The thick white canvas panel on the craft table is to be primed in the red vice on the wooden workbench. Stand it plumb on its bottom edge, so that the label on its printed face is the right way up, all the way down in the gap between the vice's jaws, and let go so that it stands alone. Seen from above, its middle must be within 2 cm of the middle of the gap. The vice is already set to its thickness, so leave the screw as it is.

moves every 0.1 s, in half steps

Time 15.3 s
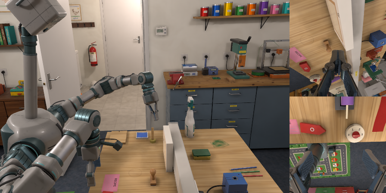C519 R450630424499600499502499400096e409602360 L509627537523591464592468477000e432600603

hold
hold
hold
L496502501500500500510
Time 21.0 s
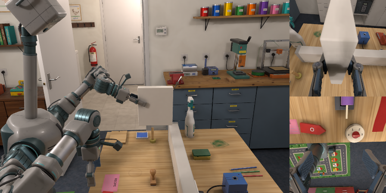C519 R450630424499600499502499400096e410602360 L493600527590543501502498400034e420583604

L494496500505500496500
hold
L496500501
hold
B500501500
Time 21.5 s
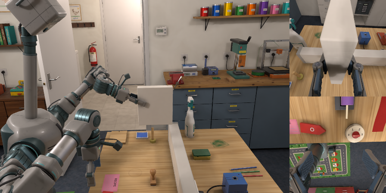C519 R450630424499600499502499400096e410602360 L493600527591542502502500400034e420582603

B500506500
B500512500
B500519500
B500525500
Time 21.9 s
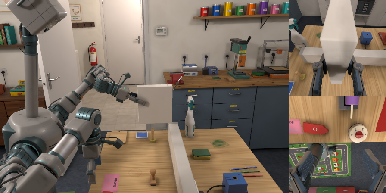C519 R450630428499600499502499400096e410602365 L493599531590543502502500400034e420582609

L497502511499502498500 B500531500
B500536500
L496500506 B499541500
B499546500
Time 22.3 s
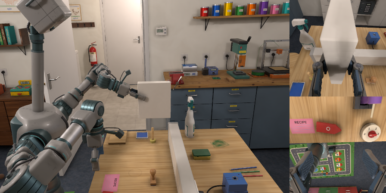C519 R449630445499600499502499400096e410602381 L492600548591542501501500400034e419583625

B500550500
B500555500
B500559500
B500562500
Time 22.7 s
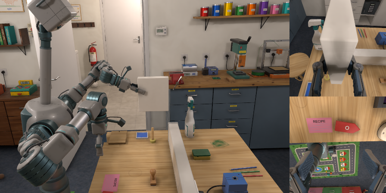C519 R449630472499600499502499400096e409602405 L492600575591542501501500400034e418583649

B499566500
B499568499
B500569499
B500571500
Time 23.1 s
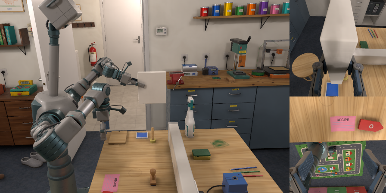C519 R447630502499600499502499400096e408602434 L491600605591542501501500400034e418583679

B499572500
B499571500
B500571500
B500571500
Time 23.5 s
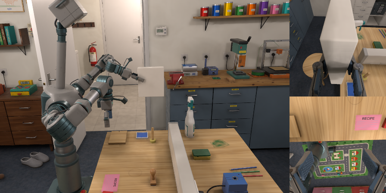C519 R447630534499600499501499400096e407602466 L490600637591542501501500400034e417582710

B499570500
B499568500
B500565500
B500562500
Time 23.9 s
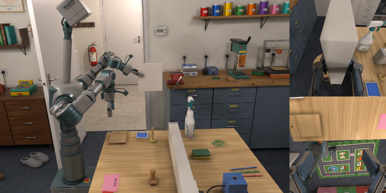C519 R446630564499600499501499400096e406602496 L489600667591542501501500400034e417582740

B499558500
B499554500
B500550500
B500546500
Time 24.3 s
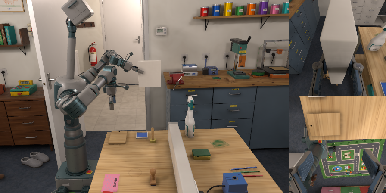C519 R445630585499600499501499400096e405602520 L489600688591542501501500400034e416582764

B500540500
B500535499
B500529500
B499523500
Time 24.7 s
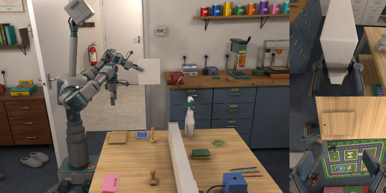C519 R445630604499600498502498400096e404603536 L488600707591542501501500400034e417582778

B500517500
B500511500
B500505500
B502505500
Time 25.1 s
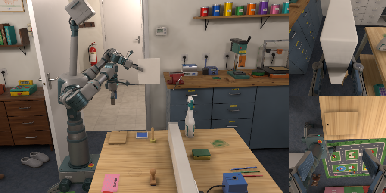C519 R445630607499600499501499400096e403604540 L488600709591542501501500400034e418581783

B506513501
B510523500
B515533500
B519542500
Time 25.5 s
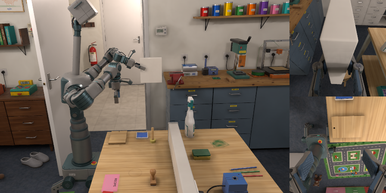C519 R450631617499600499502499400096e409603551 L493600719591542501501501400034e421582794

B522549500
B524554500
B526557500
B527558500
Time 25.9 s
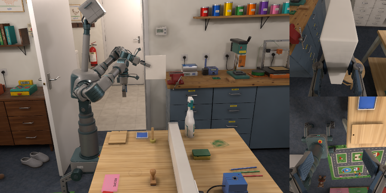C519 R459630640499600499502499400096e420602575 L502600743591542501501500400034e430583818

B527557500
B526556500
B524552501
B522547501
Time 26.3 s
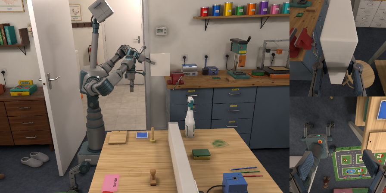C519 R470630665499600498502499400096e430603599 L513600768591542501501500400034e442582842

B518540500
B513531501
B510522501
B506512500
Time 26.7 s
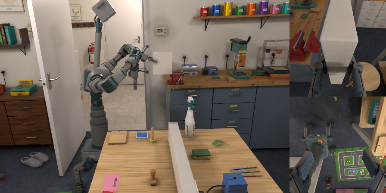C519 R476630680499600499502499400096e437603614 L520600783591542501501500400034e448582856

hold
hold
hold
hold
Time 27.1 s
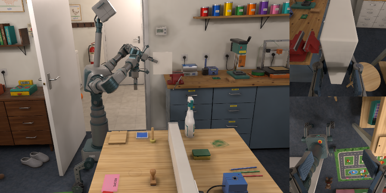C519 R476631679499600499502499400096e438603615 L519600782591542501501500400034e449583858

hold
hold
hold
hold
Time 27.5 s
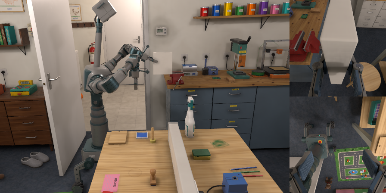C519 R477631680499600499502499400096e438602616 L520600783591542501501500400034e448583859

hold
hold
L503496509
L511498520
L522500535
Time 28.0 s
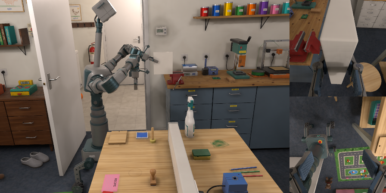C519 R477631680499600499502499400096e438602616 L521600784591542501501500400034e448584860

L534500550
L543500566
L551502576
L554502579501498497500
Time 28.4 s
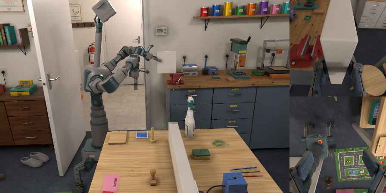C519 R477631680499600499502499400096e438602616 L531601797591542501501500400034e445591867

L554502579
L553500577e487520519
L555502577
L553502575
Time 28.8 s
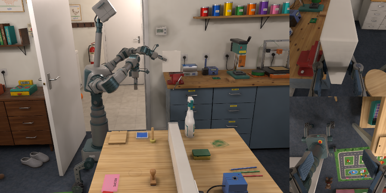C519 R477630680499600499502499400096e438602616 L544603814591542502502500400034e442596872

L549506572
L541510560
L533514548
L522516533501498497500
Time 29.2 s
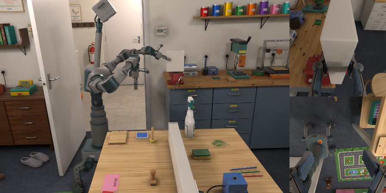C519 R477631680499600499502499400096e438602616 L554606828591542502502500400034e441600874

L513516519
L505512509
L501506504
hold
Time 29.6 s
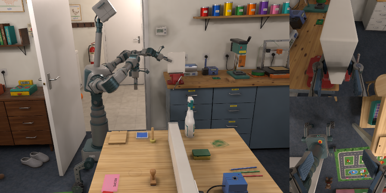C519 R477631680499600499502499400096e438602616 L557610832591542503503501400034e442602874

L496496501
hold
hold
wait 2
L497492497
